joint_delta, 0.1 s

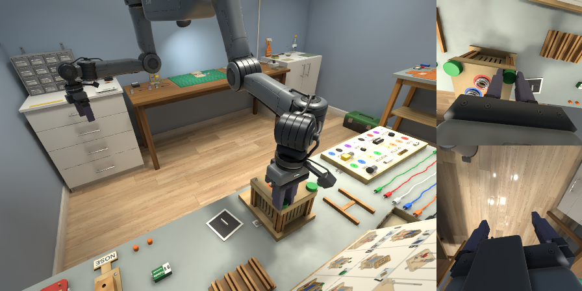R joints -5 -2 12 105 -5 -99 -8, 393 -314 174, 0 0 -100, 0 -100 0, 94. L joints 6 18 65 70 -63 -88 -114, 280 639 137, 0 0 -100, 93 -36 0, 29. Torso joints 654. Base. Camera 664 773 565, -62 -57 -54, -65 76 -5

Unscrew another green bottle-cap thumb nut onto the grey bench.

R499500500500500500500500 L502468507537629481663490 B500500500
